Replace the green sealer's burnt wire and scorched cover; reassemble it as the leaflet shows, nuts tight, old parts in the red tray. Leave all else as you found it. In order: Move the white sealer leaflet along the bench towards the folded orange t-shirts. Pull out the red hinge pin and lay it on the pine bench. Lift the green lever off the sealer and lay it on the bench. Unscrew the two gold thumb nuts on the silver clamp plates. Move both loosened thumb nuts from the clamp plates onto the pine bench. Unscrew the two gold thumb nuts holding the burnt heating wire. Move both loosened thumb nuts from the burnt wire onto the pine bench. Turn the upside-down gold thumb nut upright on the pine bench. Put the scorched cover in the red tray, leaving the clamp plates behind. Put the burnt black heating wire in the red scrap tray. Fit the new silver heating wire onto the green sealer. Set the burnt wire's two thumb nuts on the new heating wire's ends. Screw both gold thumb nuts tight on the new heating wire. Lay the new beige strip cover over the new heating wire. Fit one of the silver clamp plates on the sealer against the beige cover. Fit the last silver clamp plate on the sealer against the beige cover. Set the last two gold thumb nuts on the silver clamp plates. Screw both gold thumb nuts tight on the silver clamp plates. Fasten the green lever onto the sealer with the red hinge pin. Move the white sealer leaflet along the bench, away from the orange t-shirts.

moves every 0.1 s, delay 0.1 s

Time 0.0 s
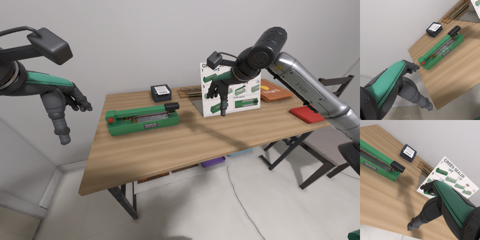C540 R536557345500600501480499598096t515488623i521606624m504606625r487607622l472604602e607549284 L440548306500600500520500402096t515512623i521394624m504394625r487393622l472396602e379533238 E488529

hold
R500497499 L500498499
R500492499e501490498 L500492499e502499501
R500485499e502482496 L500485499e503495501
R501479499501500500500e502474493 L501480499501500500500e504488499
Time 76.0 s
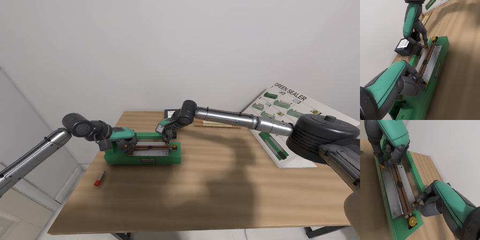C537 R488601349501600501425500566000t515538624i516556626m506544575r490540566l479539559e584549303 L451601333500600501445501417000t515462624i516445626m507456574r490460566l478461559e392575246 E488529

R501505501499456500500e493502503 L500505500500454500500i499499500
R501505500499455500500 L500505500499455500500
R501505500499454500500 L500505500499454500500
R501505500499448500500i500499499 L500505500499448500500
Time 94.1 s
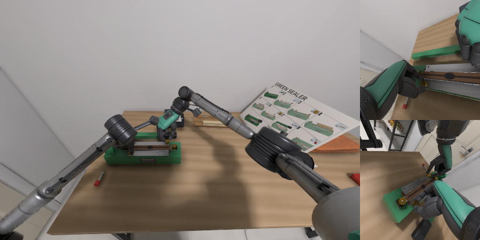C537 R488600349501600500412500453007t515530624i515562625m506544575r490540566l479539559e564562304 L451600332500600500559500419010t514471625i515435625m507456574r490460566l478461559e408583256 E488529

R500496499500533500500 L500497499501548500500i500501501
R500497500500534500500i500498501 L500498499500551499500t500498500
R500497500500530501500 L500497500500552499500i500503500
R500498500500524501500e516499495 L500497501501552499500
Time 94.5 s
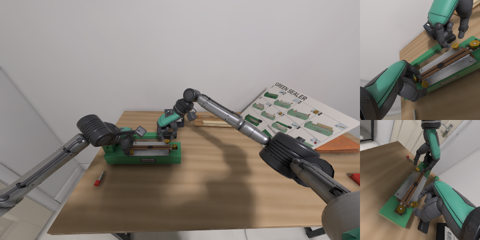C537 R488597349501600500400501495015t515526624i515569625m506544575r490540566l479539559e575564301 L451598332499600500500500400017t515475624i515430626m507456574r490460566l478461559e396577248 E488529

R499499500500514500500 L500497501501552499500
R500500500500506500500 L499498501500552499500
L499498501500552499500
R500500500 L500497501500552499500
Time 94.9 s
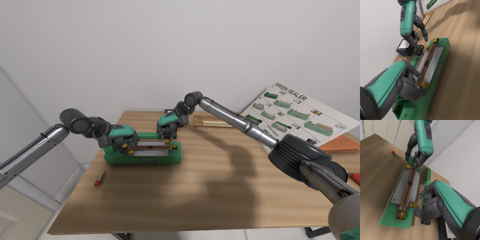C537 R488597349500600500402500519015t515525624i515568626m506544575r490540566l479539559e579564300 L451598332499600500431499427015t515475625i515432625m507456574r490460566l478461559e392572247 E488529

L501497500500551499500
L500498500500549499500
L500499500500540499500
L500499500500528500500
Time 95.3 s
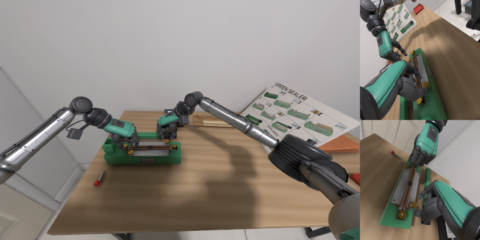C537 R488597349500600500402500519015t515525624i515568626m506544575r490540566l479539559e579564299 L451597332501600501400501499015t515475625i515432625m507456574r490460566l478461559e401568261 E488529

L500499500500515501500
hold
L500500500500501500500
hold
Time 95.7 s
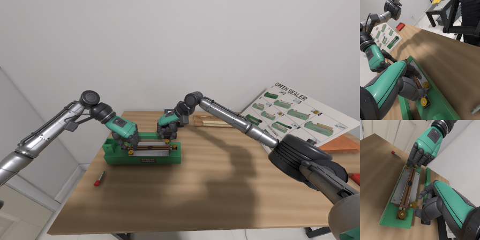C537 R488597349500600500402500519015t515525624i515568626m506544575r490540566l479539559e579564299 L451596332500600501402500518015t515475625i515432625m507456574r490460566l478461559e403567264 E488529

hold
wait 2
R500505500 L500505499
R500510500 L500510500
R500512500 L500512500
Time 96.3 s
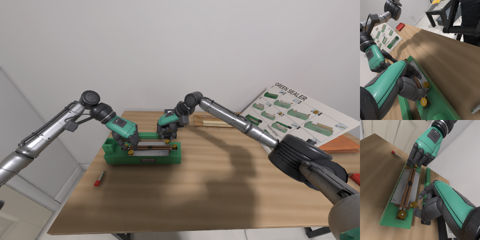C537 R488597349500600500402500519015t515525624i515568626m506544575r490540566l479539559e579565299 L451597332501600501402501518015t515475625i515432625m507456574r490460566l478461559e403567264 E488529

R500511500 L500511500
R500510500 L500510500
R500508500 L500508500
R500505500 L500505500
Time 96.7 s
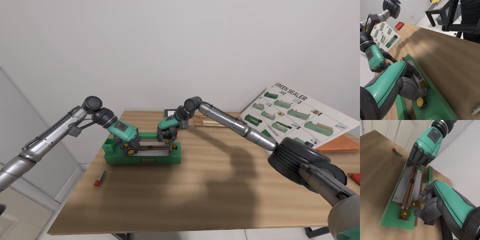C537 R488603349500600500402500519015t515525624i515568626m506544575r490540566l479539559e579567298 L451602333501600501402501518015t515475625i515432625m507456574r490460566l478461559e403569263 E488529

hold
hold
L500500499
hold
hold
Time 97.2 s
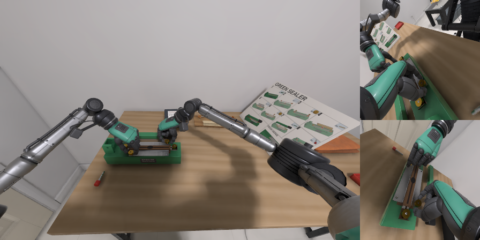C537 R488604349500600500402500519015t515525624i515568626m506544575r490540566l479539559e579567298 L451603333501600501402501518015t515475625i515432625m507456574r490460566l478461559e403570263 E488529

hold
Rt500504500i500494499 Lt500494500i500504501
hold
Rt500504500i500494500 Li500505500
Rt500504500i500496500 Lt500495500i501508500
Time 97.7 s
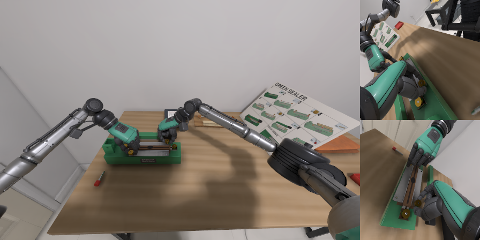C537 R488604349500600500402500519010t515529624i515563625m506544575r490540566l479539559e579567298 L451603332501600501402501518009t515470625i515435626m507456574r490460566l478461559e403570262 E488529

Ri500501500 Lt500499500i501507500
Rt500501501 Lt500496499i501504499
Rt500505499i501492498m500500499r500500499 Lt501489496i502511495m500500498r500500498l500500499
Rt501513496i502484495m500500497r500500497l500500498 Lt502481493i503517492m500500497r500500497l501500497
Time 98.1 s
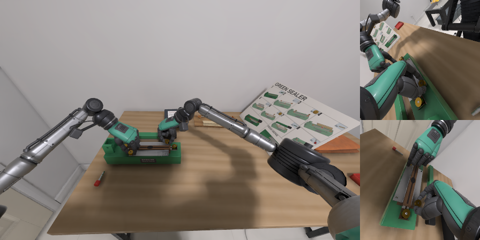C537 R488604349500600500402500519007t515531625i515563625m506544575r490540566l479539559e579567298 L451603332501600501402501518006t515469625i516438626m507456574r490460566l478461559e403570262 E488529

Rt502519493i503479493l501500497 L500500500t502479492i503520492
Rm500500497r500500497 Lt502480493m500500497r500500497l501499497
R501500499500496500500t502519493i503480493m500500497r500500497l501501497 L501499500500496500500m500500497r500500497l501499498
R501499499500489500500m500500497r500500497 L501498500500489500500m500500497l500500498
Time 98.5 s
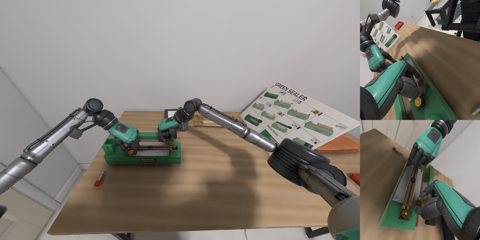C537 R488604349500600500402500518005t515532624i515561625m507544571r490540563l479539557e579567298 L451604333501600500402501518005t515467624i515439625m507456570r490460563l479460556e403570262 E488529

R500498500500483500500t502518494m500500497r500500497l500500498 L500498499500483500500m500500497r500500497l500500498
R500498500500481500500m500500497r500500497l500500498 L500497499500481500500
R500498499500481500500 L500497500500481500500m500500497r500499497l500499498
R500498499500481500500m500500497r500501497l500501498 L500497500500481500500
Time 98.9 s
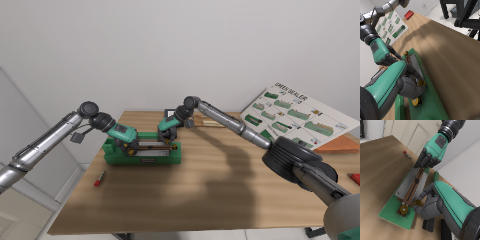C537 R488604349500600500400500495005t517532624i515561625m507544568r490540559l479540554e576566300 L451603332500600500400500494005t513467624i515439625m507456567r490460559l479460554e400571258 E488529

R500496499500483500500 L500495500501483500500t506481493i503519493m500500497r500499498l500499498
R501494499500486500500t497518494i504480492m500500497l500501498 L500493500501486500500
R503491499500491500500 L500492497500491500500
R506486501t496517494i504479492m500501498r500501499l500501499 L498489492500497500500m500499499r500499499l500499499
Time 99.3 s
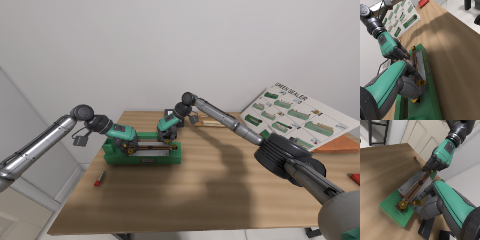C537 R488602349500600500404500472005t516533624i517561626m507544564r490541557l478541551e570565302 L451601332500600500404500471005t516467624i515439625m507456564r490459557l478459552e397572253 E488529

R515489507500503500500 L495494482500503500500
R530497515500509500500 L491506469500508500500
R539508519500512500500t505517494r499502499e526499493 L488519460500510500500r499499499
R542517519500513499500 L486524458500510500500
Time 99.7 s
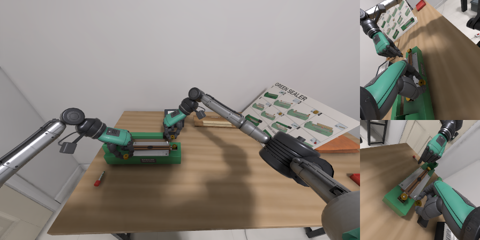C537 R499601354500600500402500481005t512532624i517560626m507545563r490542556l478542551e576564301 L447603321500600501402500479005t516467624i515439625m507455563r490458556l478458551e391573244 E488529

R538526518500512499500 L486527457499511500500
R531534515500510500500 L486527458499511500500
R523534511500507500500 L488524464499509500500e487493471
R515527507500505500500 L491519474499507500500e490493480
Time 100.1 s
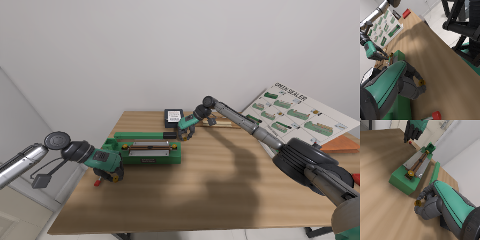C537 R511612360500600500400500494006t514532624i517560626m507545563r490543556l478542551e582566298 L442613306500600501400500492005t516467624i515439625m507455563r490458556l478458551e386573233 E488529

R508518504 L495515484
R504513501 L498512493500502500500
R501508500t505518494i502481492 L499508498
L500504500
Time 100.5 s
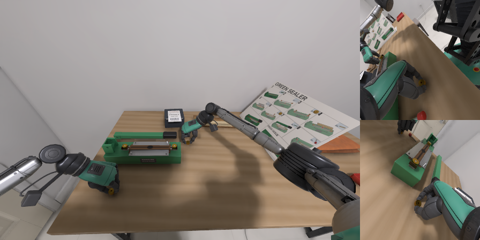C537 R514619362500600500400500497006t514532624i517560626m507545563r490543556l478542551e583568296 L441619300500600501400500497005t516467624i515439625m507455563r490458556l478458551e383571226 E488529

R500501500 L500501500499500500500
hold
hold
hold
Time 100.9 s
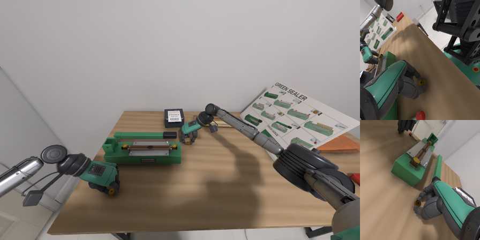C537 R514619362500600500400500497006t516531624i517560625m507545563r490543556l478542551e583569296 L441619301500600500400500497005t516467624i515439625m507455563r490458556l478458551e384571227 E488529

Rt501510497i500490497 Lt500490497i501510497
Rt499500500i500500501 Lt500499500i500501500
Rt500499500i500501500 Lt500501500i500499500
Rt500499500i500502500 L500501500t500501500i500498500
Rt500499499i500503499 Lt501501500i500497500
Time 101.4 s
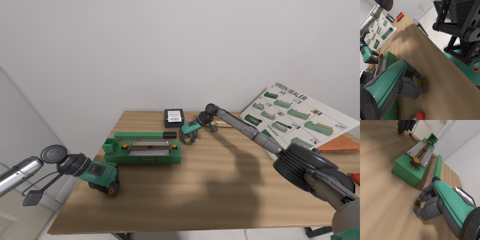C537 R514619362500600500400500497009t516529625i517560626m507545563r490543556l478542551e583569296 L441619301500600500400500497008t516469624i515438626m507455563r490458556l478458551e384571227 E488529

Rt500498500i500504500 Lt500502500i499496500
Rt500497500i500505500 Lt500503499i499495500
Rt501497500i500505500 Lt500504499i499495500
Rt501497500
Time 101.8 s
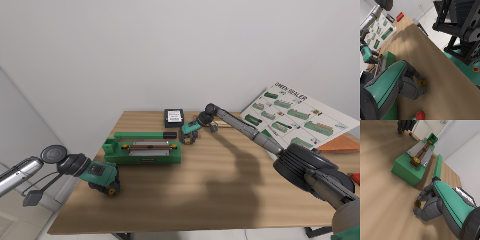C537 R514619362500600500400500497011t516527624i517563625m507545563r490543556l478542551e583569296 L440619300500600500400500497011t516471624i515436625m507455563r490458556l478458551e384571227 E488529

Rt501497500i500503501 Lt500501500i500496500
R500496499t499499501i498503501m499498511r500497510l501497509 L501496500i500496501
R499489499t499507499i499497499m499498510l501497508 L501489501
R497482497501508500500t500516496i501487496m500499505r500499505l501499504 L500481508501501500500i500500501m500501503r500501502l500501501
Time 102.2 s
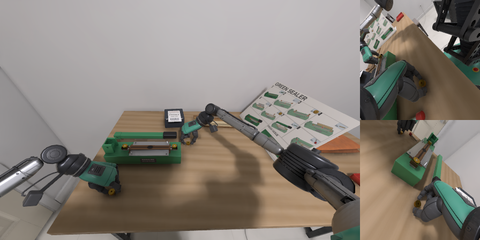C537 R514619362500600500400500497015t516525624i516567626m506543568r490541561l479540555e583568296 L441618300500600500400500497016t516474624i515431625m507455563r490458556l478458551e383571227 E488529

R493478492500521500500t499500500i499500500m500500502r500500502l500500502 L500478519501504500500t500500501i500502500m500501506r501503503l501503503
R490476487500533500500m500500502r500500502 L501476531500506500500t499500501r500501506l500501504
R487474484500541500500r500500502 L502474539500507500500r500501504l501502504
R485474482500545500500r500500501e516500489 L502472543500508500500m499500502r500500503l501501506
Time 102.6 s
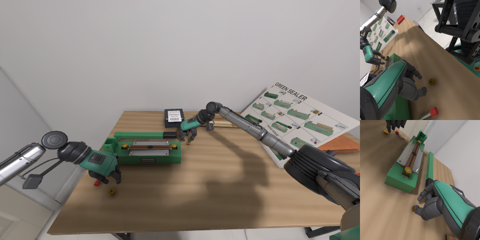C537 R512611359501600500403500524008t515530624i515564625m506543573r490540565l479539559e590567293 L441610308500600501400500502015t516474624i515432626m507456568r490460559l478460553e386572235 E488529

R483476481499547500500e504504494 L502472544500509501500i500501500m499500502r500500502l501501504
R483479481500548500500i500501500 L502473545500509501500r500500502
R484483482500548500500 L502476546500508500500m500500502r500500502l500500501
R484486482500548500500 L502481541501507500500m500500502r500500502l500500501
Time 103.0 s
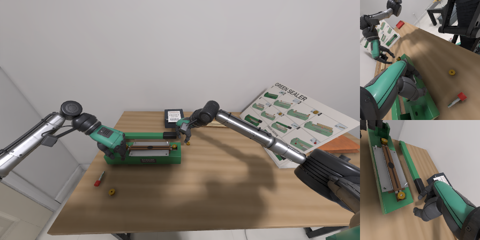C537 R505601351500600500438500578014t514526624i515567625m506543574r490540566l478539559e593568290 L442599326500600500401500515014t515473625i515432626m506456570r490460563l479461558e396569255 E488529

R484487482500548500500e461506518 L501489532501506501500m500500502r500500502
R485489483500543499500e458503518 L500496520501504501500m500500502r500500502
R488492486500534498500e461503514 L500499509m500500502
R492495490499523498500e471503509 L500500503m500500502
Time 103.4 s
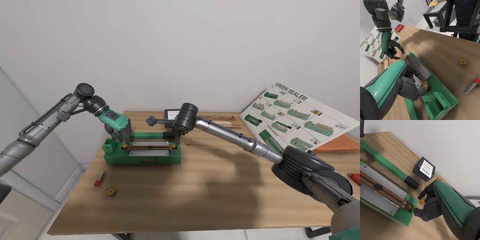C537 R499596344499600501499499600014t514526624i515567625m506543574r490540566l478539559e580571296 L442594339501600500403501523014t515473625i515432626m506457572r490460565l478461559e406562269 E488529

R496497495499511499500
hold
hold
hold
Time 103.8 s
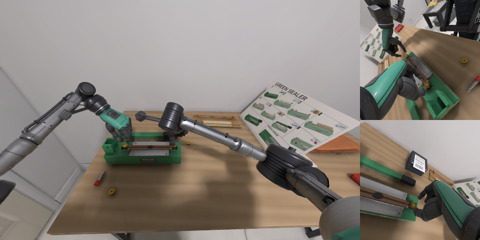C537 R497594342500600501520500598014t514526624i515567625m506543574r490540566l478539559e572572298 L443594340500600500403500523014t515473625i515432626m506457574r490460566l479461559e407562270 E488529

hold
R500500499500501500500
hold
hold
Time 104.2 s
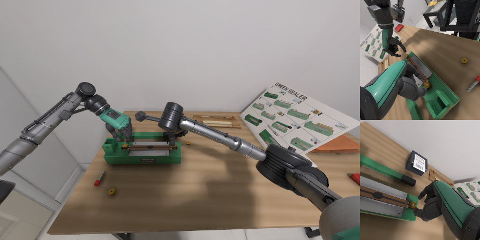C537 R497594342500600500520500598014t514526624i515567625m506543574r490540566l478539559e572572298 L442594340500600501403500523014t515473625i515432626m506457574r490460566l479461559e407562269 E488529

hold
R500501500t501505500i500496500 L500501500t500494500i500506500
R500503500 L500502500
R500504500t500505500i500495500 L500504499i500506500
R500504500t500504500i500495500 L500504499t500495500i501507500
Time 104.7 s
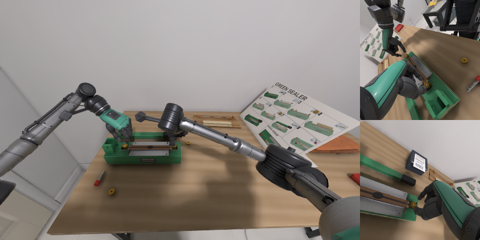C537 R497595341500600500521500598008t515530624i515564625m506543574r490540566l478539559e572572298 L442595340500600501403500523007t515469625i515437626m506457574r490460566l479461559e407562269 E488529

R500504499t500504500i500495500 L500503500t500495500i501506500
R500504499t500504500i500495500 L500503500t500495500
R500503500t500504500i501495500 L500504500t500494498i501507498
R500503500t500501500i500499500 L500504500t500498500i500501500
